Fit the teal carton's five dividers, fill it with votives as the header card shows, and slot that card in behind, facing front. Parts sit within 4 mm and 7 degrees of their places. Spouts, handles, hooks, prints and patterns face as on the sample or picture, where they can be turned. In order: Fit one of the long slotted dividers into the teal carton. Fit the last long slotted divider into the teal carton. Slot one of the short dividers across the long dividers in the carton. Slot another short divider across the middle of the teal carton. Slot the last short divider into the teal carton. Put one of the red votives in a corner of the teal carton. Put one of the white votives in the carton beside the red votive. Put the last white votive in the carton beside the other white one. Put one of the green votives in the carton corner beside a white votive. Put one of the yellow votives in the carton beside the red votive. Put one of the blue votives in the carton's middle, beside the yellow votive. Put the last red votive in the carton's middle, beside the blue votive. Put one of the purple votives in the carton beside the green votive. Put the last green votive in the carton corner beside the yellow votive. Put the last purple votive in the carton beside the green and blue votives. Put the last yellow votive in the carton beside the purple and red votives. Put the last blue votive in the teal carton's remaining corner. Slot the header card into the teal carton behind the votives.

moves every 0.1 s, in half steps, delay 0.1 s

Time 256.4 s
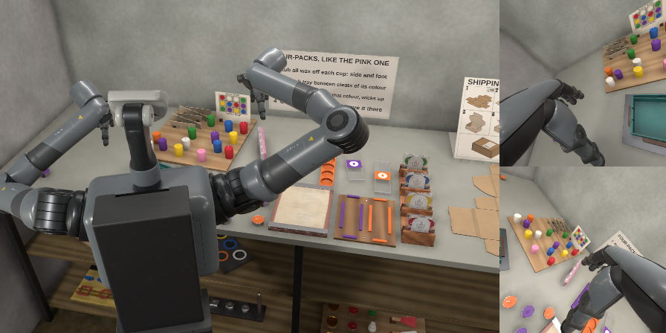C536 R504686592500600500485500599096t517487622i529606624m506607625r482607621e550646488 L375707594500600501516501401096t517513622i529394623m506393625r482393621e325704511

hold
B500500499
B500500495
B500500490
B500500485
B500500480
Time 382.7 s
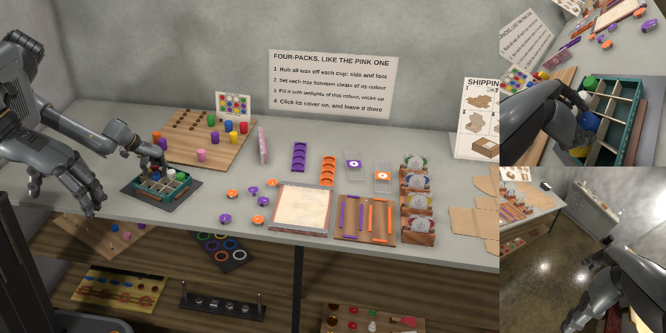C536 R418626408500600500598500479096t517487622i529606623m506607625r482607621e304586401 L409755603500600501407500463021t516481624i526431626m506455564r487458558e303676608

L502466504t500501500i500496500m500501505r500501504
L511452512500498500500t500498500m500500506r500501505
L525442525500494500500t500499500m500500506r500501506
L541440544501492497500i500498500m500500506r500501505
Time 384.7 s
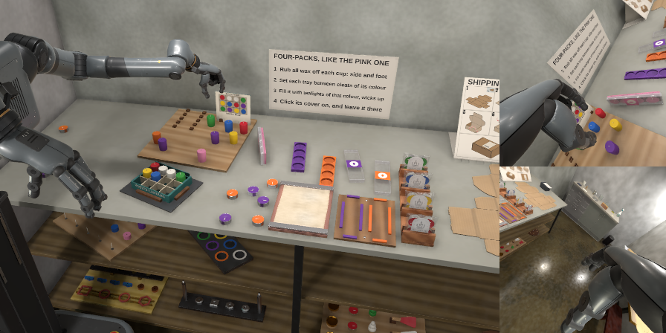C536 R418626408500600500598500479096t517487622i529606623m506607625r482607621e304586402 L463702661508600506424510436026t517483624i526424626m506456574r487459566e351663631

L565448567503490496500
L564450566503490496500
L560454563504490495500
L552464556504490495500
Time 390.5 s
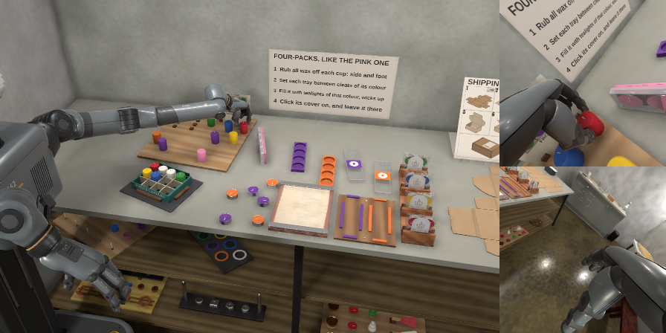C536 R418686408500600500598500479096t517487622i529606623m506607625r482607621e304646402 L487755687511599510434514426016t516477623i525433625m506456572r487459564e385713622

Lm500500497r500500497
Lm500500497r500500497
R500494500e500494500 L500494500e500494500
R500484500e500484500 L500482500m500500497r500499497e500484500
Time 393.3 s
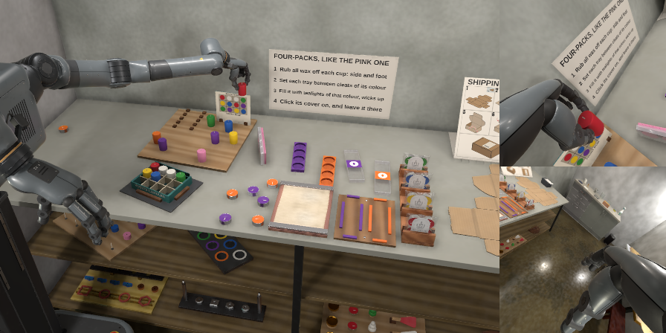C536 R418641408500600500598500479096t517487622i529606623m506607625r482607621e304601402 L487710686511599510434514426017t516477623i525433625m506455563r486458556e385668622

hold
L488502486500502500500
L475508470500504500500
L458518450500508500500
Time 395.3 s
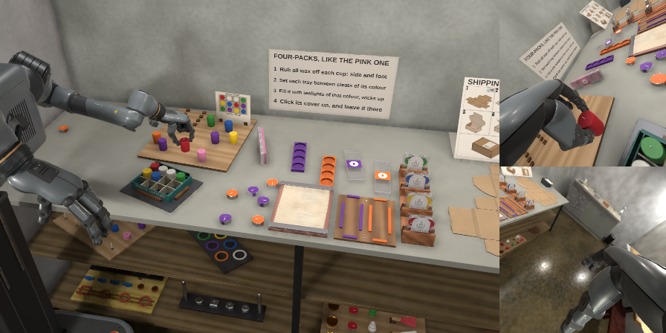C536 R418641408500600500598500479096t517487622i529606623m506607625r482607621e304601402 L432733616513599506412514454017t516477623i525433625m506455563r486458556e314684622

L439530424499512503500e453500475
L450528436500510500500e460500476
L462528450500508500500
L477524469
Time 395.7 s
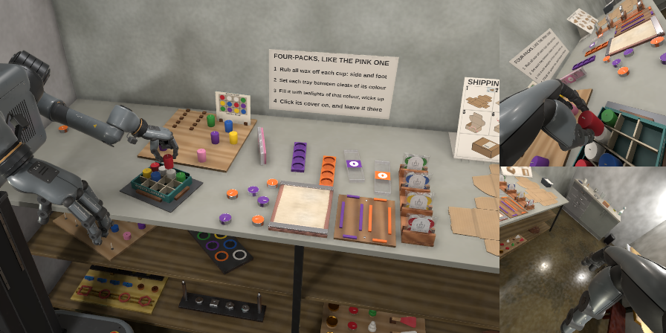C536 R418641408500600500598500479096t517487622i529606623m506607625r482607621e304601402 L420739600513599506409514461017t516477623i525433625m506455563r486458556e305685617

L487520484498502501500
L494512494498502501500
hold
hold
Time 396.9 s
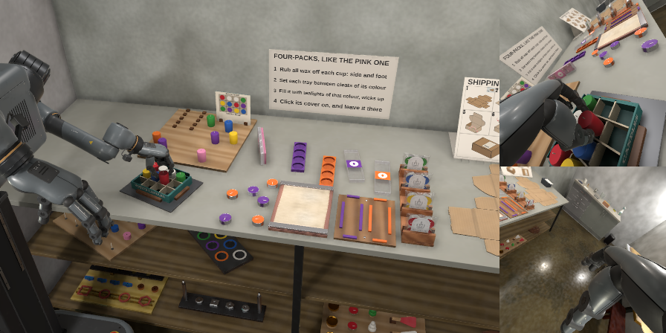C536 R418641408500600500598500479096t517487622i529606623m506607625r482607621e304601402 L417752597512599505408513463017t516477623i525433625m506455563r486458556e304688612

L500518500e504504498
L500510500e503500501
Le501500502
hold
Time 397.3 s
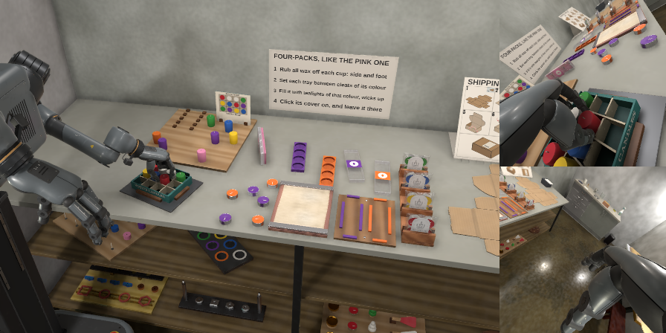C536 R418641408500600500598500479096t517487622i529606623m506607625r482607621e304601402 L417755597512599505408513463017t516477623i525433625m506455563r486458556e305689611

hold
hold
hold
hold
hold
hold
hold
hold
hold
hold
hold
L500502500
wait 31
Lt501490498
hold
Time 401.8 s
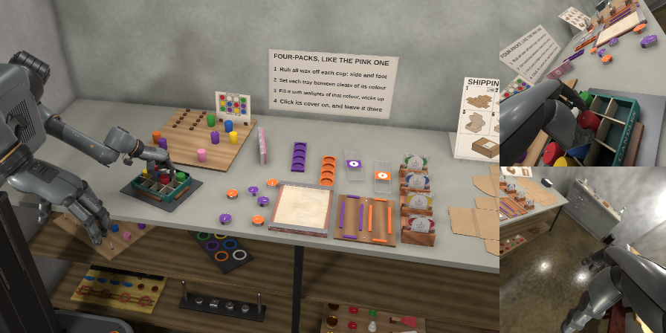C536 R418641408500600500598500479096t517487622i529606623m506607625r482607621e304601402 L417755597512599505408513463017t516477623i525433625m506455563r486458556e305689612

hold
hold
hold
hold
hold
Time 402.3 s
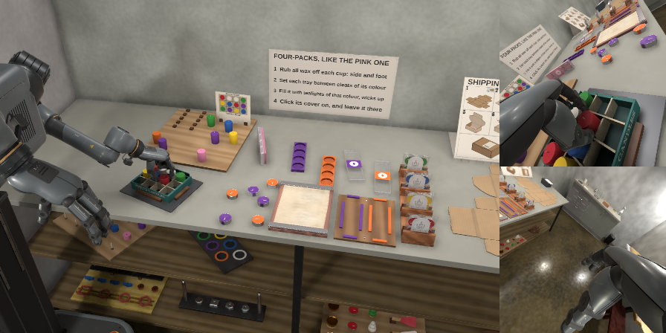C536 R418641408500600500598500479096t517487622i529606623m506607625r482607621e304601402 L417755597512599505408513463017t516477623i525433625m506455563r486458556e305689612

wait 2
Lt501495500i499505499
L500504500t500501500i500499500
hold
Lt500502500i500499500
Lt500503500i500499500
L499502503t500505500i500498500
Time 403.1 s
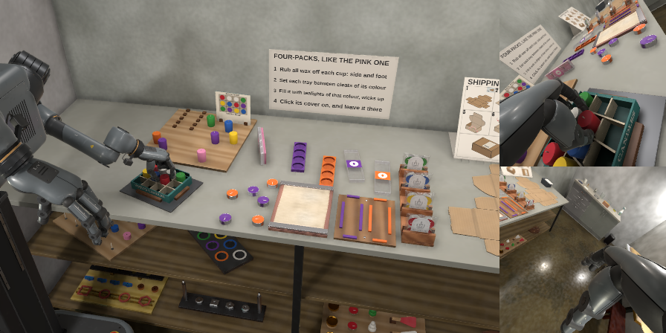C536 R418641408500600500598500479096t517487622i529606623m506607625r482607621e304601402 L417755597512599505408513463018t516477623i526430625m506455563r486458556e305690612

L499486503t500506500i500498499
L502470504
L512458519500498500500t500501500i500498500m500501502r500501502
L521460541499496503500t501500501i500496501m500501506r500501505
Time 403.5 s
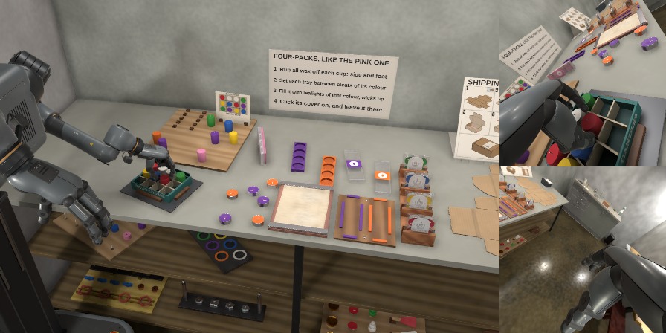C536 R418641408500600500598500479096t517487622i529606623m506607625r482607621e304601402 L418751598512599504408513463025t515483623i526428624m506455563r486458556e305688614

L536470564499494503500m500502507r500502506e532480540
L548482583499494503500i500498500m500501507r500502506
L556492593497494504500m500500506r500501505
L554496594498492505500r500500504
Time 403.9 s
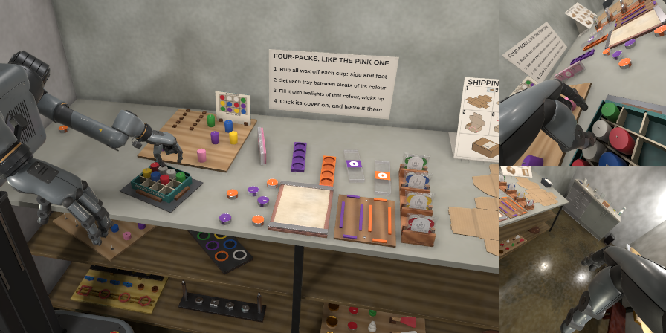C536 R418641408500600500598500479096t517487622i529606623m506607625r482607621e304601402 L426745613510599504409511459025t516482624i526425625m506457571r487460563e314684622

L554496594500492504500
L553496592500492504500e556484529
L553498592499492503500e558480528
L552498595499492503500
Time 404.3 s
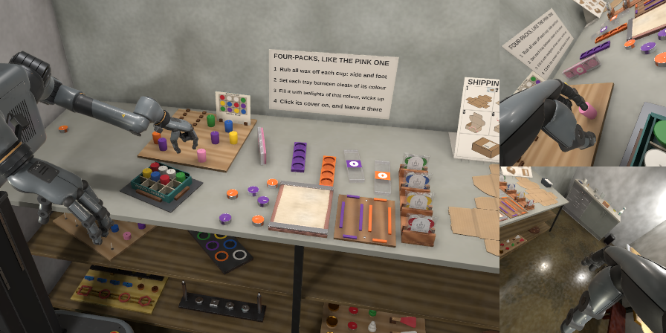C536 R418641408500600500598500479096t517487622i529606623m506607625r482607621e304600402 L438744633506600503412506454025t516482624i526425625m506456574r487460566e326680629

L552498595499492503500
L553498592498492505500
L552500590498494505500
L549500585499494503500
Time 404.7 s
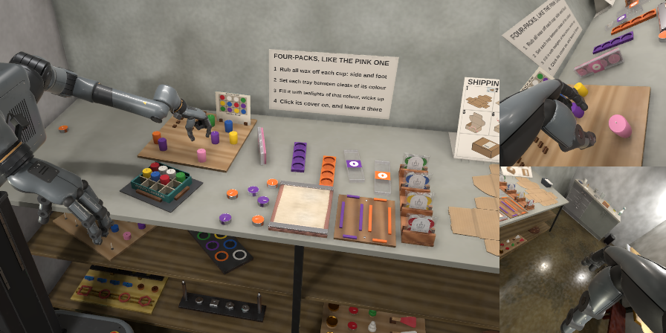C536 R418641408500600500598500479096t517487622i529606623m506607625r482607621e304600402 L449744653502600501414502449025t516482624i526425625m506456574r487460566e340677632

L540506572501494502500
L532510556501496502500
L519514535501498502500
L509514518
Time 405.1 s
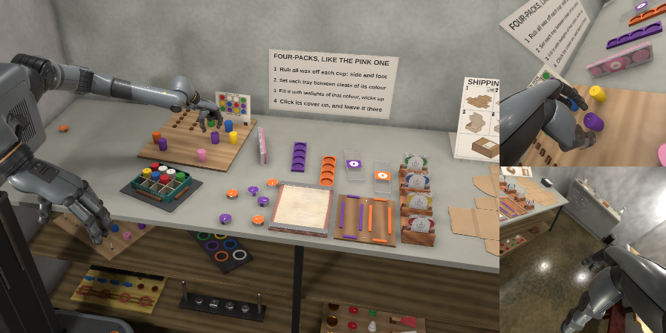C536 R418641408500600500598500479096t517487622i529606623m506607625r482607621e304600402 L457746667500600500416500446025t516482624i526425625m506456574r487460566e352677631

L504510507
hold
hold
L499500498500498500500
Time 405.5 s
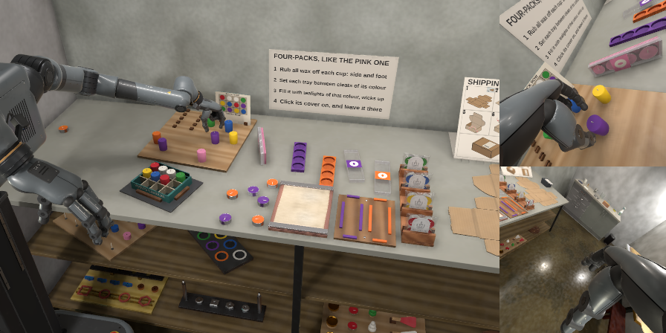C536 R418641408500600500598500479096t517487622i529606623m506607625r482607621e304601402 L458747669500600500416500446025t516482624i526425625m506456574r487460566e353678631

hold
hold
L503508501502502499500
L504520500
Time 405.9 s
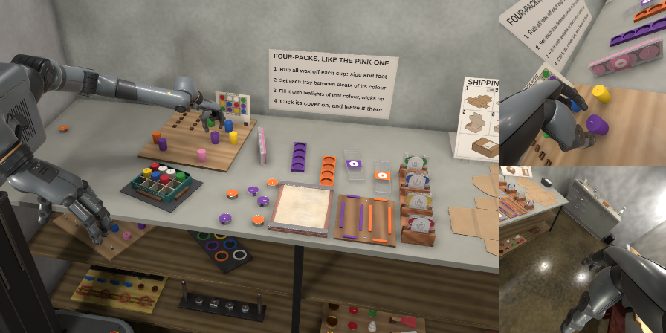C536 R418641408500600500598500479096t517487622i529606623m506607625r482607621e304601402 L458747669500600501416501445025t516482624i526425625m506456574r487460566e353679630

L504526500
L503526501t501497500i500503500
L500522500t500494500i499505500
L500516500
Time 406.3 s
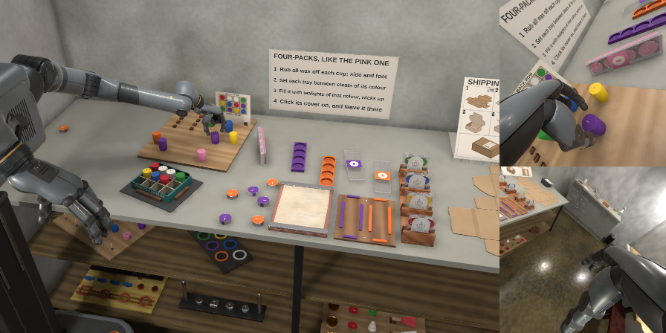C536 R418641408500600500598500479096t517487622i529606623m506607625r482607621e304601402 L459752669500600501416501446025t517482624i526425625m506456574r487460566e355681629

L500508500t500495500i500505500
Lt500495500i499505500
Lt501499500i500502500
Lt501495499i500505499m500500499r500500499
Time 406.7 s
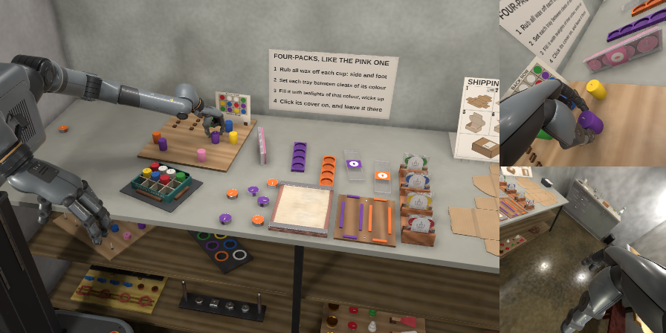C536 R418641408500600500598500479096t517487622i529606623m506607625r482607621e304601402 L459754669501600501416501446017t516477624i526430625m506456574r487460566e356682628

Lt501491498i499508498m500500497r500500497
Lt501489497i499510497
Lm500500497r500500497
Lt501488497i499511497m500500497r500500497
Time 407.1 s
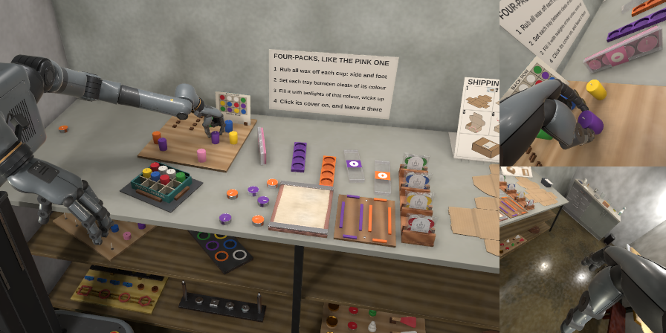C536 R418641408500600500598500479096t517487622i529606623m506607625r482607621e304601402 L459755669501600501416501446016t516476624i525431625m506456572r487460564e356682628

L500496500t502488498m500500497
L500480500m500500497r500500497
L498460496
L491436482500502500500m500500497r500499497e469466528
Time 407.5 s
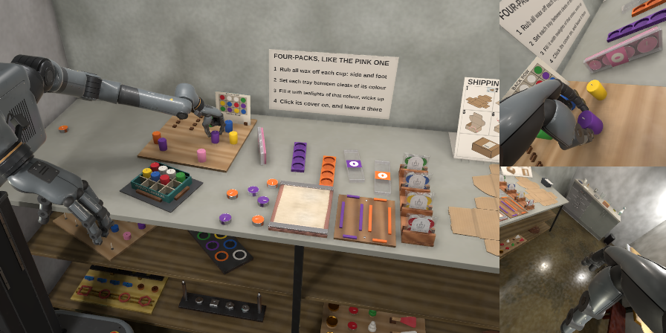C536 R418641408500600500598500479096t517487622i529606623m506607625r482607621e304601402 L459753669500600501416501446015t516476623i525431625m506456568r487460561e355681628

L482422462
L471432436500504500500
L461452414500506500500m500499498r500499498
L457474401500508500500
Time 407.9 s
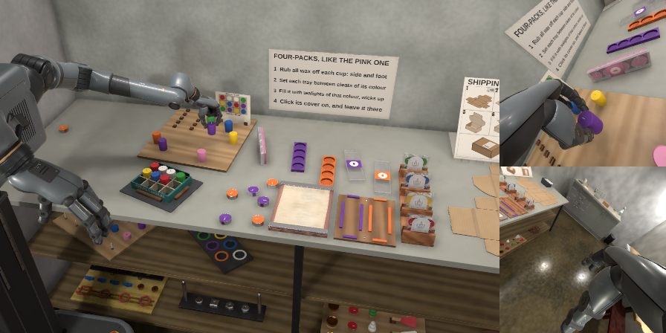C536 R418641408500600500598500479096t517487622i529606623m506607625r482607621e304601402 L455739661501600502415502447015t516476624i525431625m506456566r487459558e346674634

L457490396498508501500
L457498396498506501500
L457500396497506499500e458506493
L456500395497508499500
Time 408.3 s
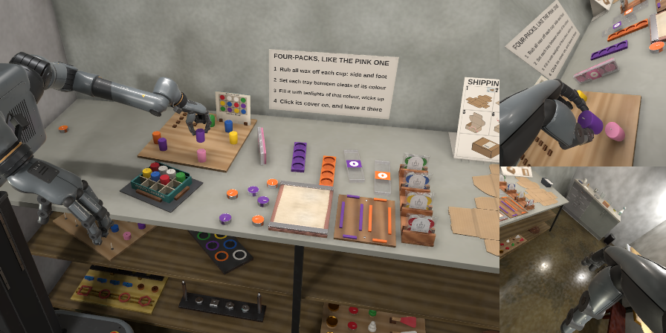C536 R418641408500600500598500479096t517487622i529606623m506607625r482607621e304601402 L445735636501600502412502452016t516476624i525431625m506455564r487458556e332675633

L456500395500508500500
L457500396500508500500
L457500398498508501500
L457504398498508501500e482514487
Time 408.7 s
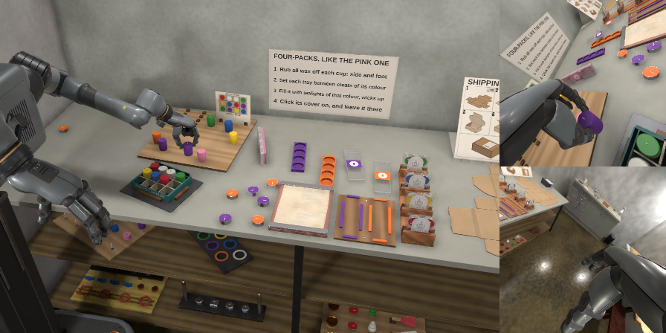C536 R418641408500600500598500479096t517487622i529606623m506607625r482607621e304601402 L437735617502600502410503456016t516476624i525431625m506455564r487458556e326678630

L460510403499508498500e486516487
L467520420e490520485
L473528440498504501500
L486528465
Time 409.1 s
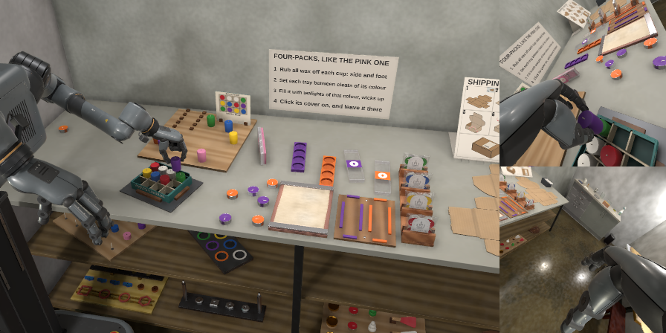C536 R418641408500600500598500479096t517487622i529606623m506607625r482607621e304601402 L427738595503600502408504461016t516476624i525431625m506455564r487458556e323683626

L494524485
L498514496
hold
hold
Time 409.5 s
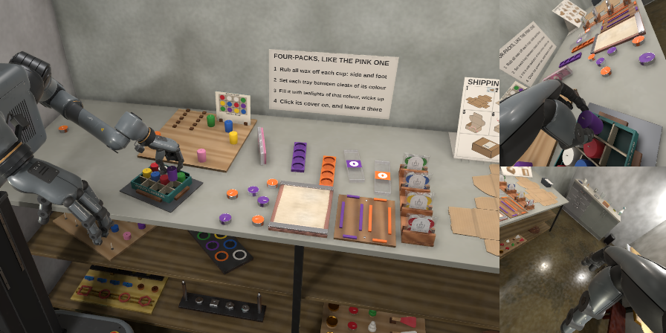C536 R418641408500600500598500479096t517487622i529606623m506607625r482607621e304601402 L426742592503600501408503462016t516476624i525431625m506455564r487458556e323685625

L500500500
L500502500
L499514498
L499526498
L499532498
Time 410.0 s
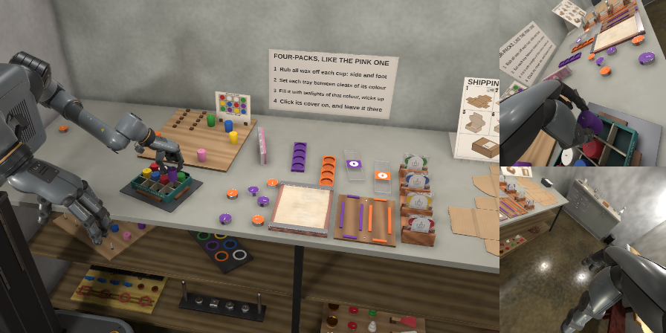C536 R418641408500600500598500479096t517487622i529606623m506607625r482607621e304601402 L426744592503600501408503462016t516476624i525431625m506455564r487458556e322685625

L500534500
L500534500
L500530500
L499524498
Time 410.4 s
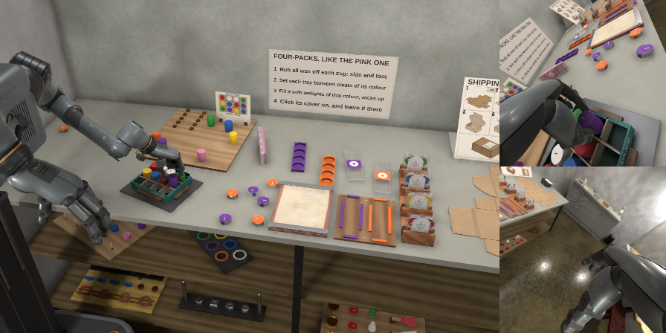C536 R418641408500600500598500479096t517487622i529606623m506607625r482607621e304601402 L426751592502600501408503462016t516476624i525431625m506455564r487458556e322688622

L499518498
L500510500
hold
hold
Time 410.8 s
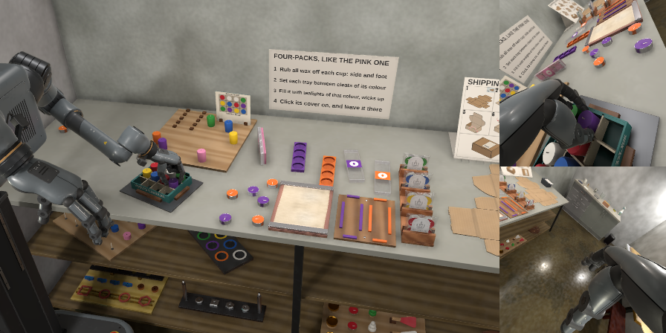C536 R418641408500600500598500479096t517487622i529606623m506607625r482607621e304601402 L426755592503600501408503462016t516476624i525431625m506455564r487458556e322689621

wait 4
L500500500t502493499i499507499
L500502500t500499500i500501500e505496504
Lt500501500i500499500
Lt500502500i500499500
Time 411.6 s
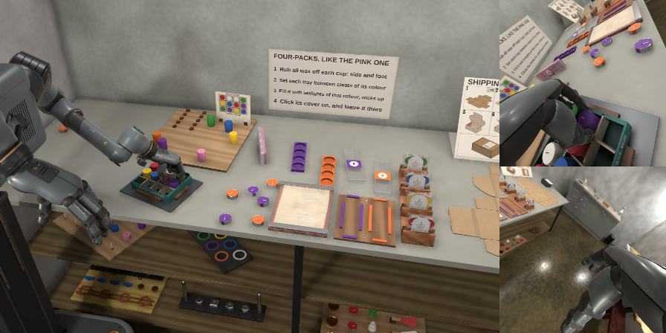C536 R418641408500600500598500479096t517487622i529606623m506607625r482607621e304601402 L426755592503600501408503462017t516477624i526430625m506455564r487458556e323689621

Lt500502500i500498500
L500498500t500503500i500498500
L500484500t500504500i500497500
L501466502t500504500i500498500m500500501r500500501
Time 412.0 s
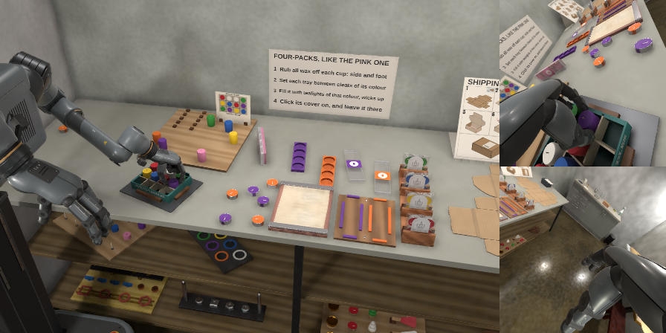C536 R418641408500600500598500479096t517487622i529606623m506607625r482607621e304601402 L426755591502600501408503462021t516479624i526428625m506455564r487458556e323689622

L503450514502500499500t501502500m500501505r500501505
L507442530504502500500t501502500i500499500m500501507r500500506
L515452558508502503500i500498500m500501507r500501505
L522466584511502503500m500500506r500501505e512458532
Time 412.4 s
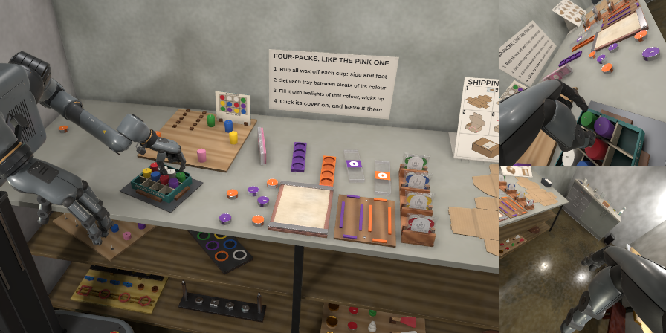C536 R418641408500600500598500479096t517487622i529606623m506607625r482607621e304601402 L427744596503600503407504463024t516482624i526426625m506456570r487459561e322685625

L526484600514500504500r500501504e513460529
L527494603515500503500e515466524
L525500602515502503500r500500502
L525502602515502503500
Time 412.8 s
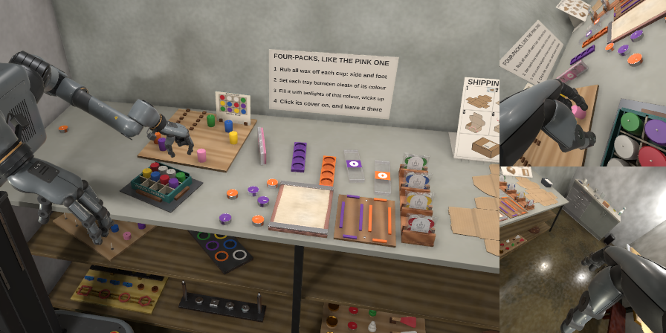C536 R418641408500600500598500479096t517487622i529606623m506607625r482607621e304601402 L432741617500599513407505464025t516482624i526425625m506456574r487460566e325676631

L525502602515502503500
L526502601514502501500e524478515
L526502601513502502500
L525502602514502504500
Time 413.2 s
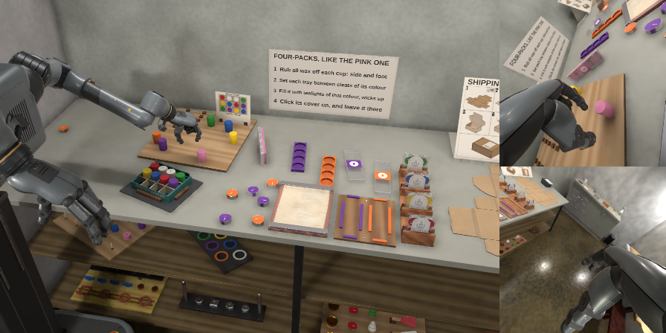C536 R418641408500600500598500479096t517487622i529606623m506607625r482607621e304601402 L438741640498597523406506466025t516482624i526424625m506456574r487460567e329671634

L525502602515502503500
L526502601514502501500
L526502600514502501500e536494504
L524504601515502503500e540494504
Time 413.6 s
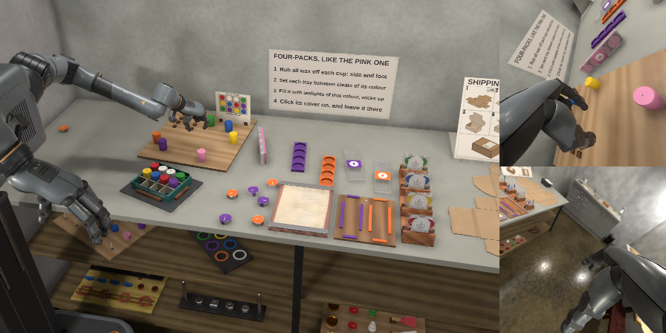C536 R418641408500600500598500479096t517487622i529606623m506607625r482607621e304601402 L444742665495594534405507468025t516482624i526424625m506456574r487460567e338668636

L524504601515502503500e546498501
L526502600515502503500
L525504598514502501500
L524506593514502501500
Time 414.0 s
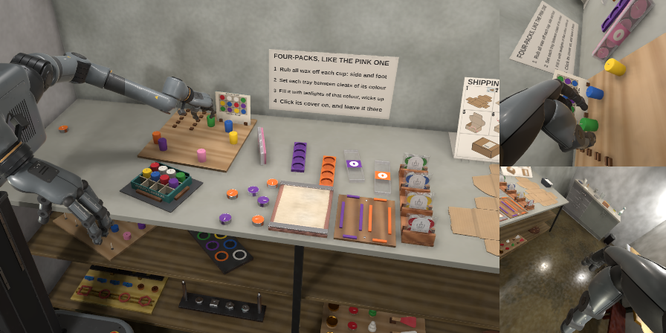C536 R418641408500600500598500479096t517487622i529606623m506607625r482607621e304601402 L449742685493590543405507470025t516482624i526424625m506456574r487460567e346668636

L521510577513502502500
L517514559510500502500
L511516537
L505516518503500501500
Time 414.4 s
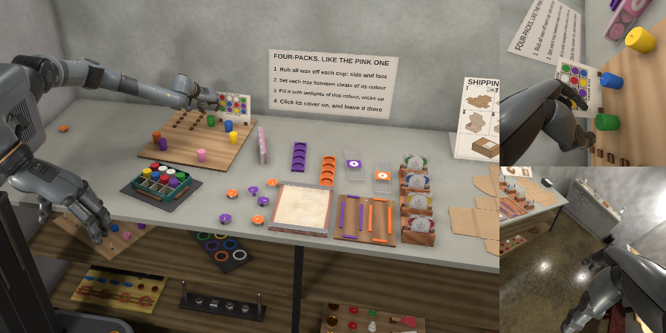C536 R418641408500600500598500479096t517487622i529606623m506607625r482607621e304601402 L453745702492586550405508471025t516482624i526424625m506456574r487460567e360673632

L501510506
L500504500502502499500
L500500500
hold
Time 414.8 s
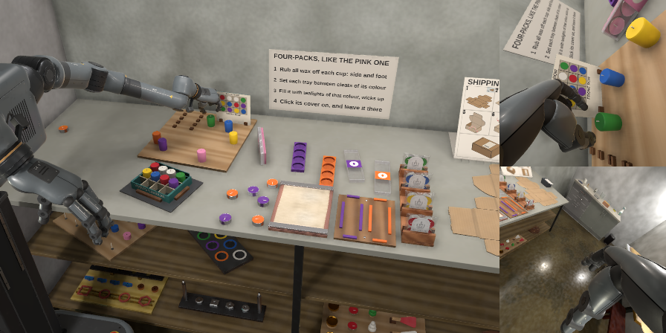C536 R418641408500600500598500479096t517487622i529606623m506607625r482607621e304601402 L453746702493586551404508472025t516482624i526424625m506456574r487460567e361674631

L500502500
L499512498500498500500
L501522497
L501528497500498500500
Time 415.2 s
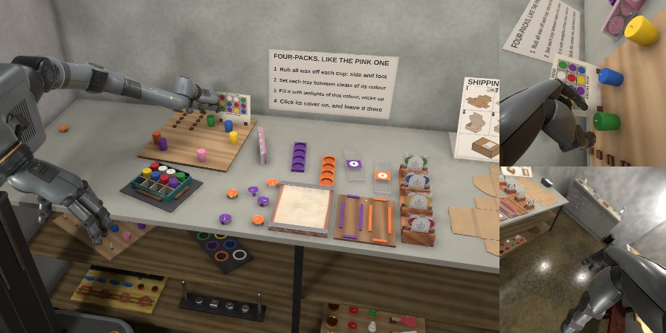C536 R418641408500600500598500479096t517487622i529606623m506607625r482607621e304601402 L453748702492586551405508471025t516482624i526424625m506456574r487460567e361675630

L502526499t501497500i500504500
L502524499t500495500i499506500
L500516500i499506500
L499510498t500496500i499506500
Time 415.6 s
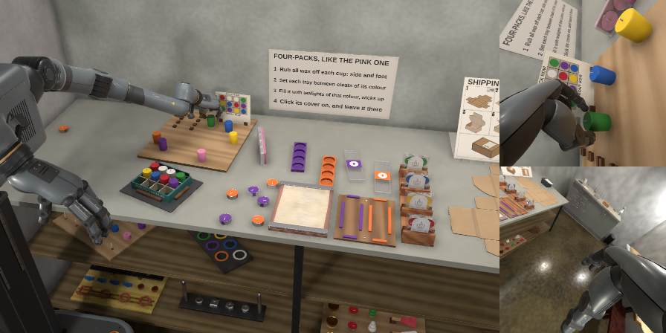C536 R418641408500600500598500479096t517487622i529606623m506607625r482607621e304601402 L453754702492586550405508470019t517479624i526430625m506456574r487460567e365680626

Lt500496500i499506500
Lt501499500i500503499
Lt501495499i500506498m500500499r500500499
Lt501490498i499509497m500500497r500500497
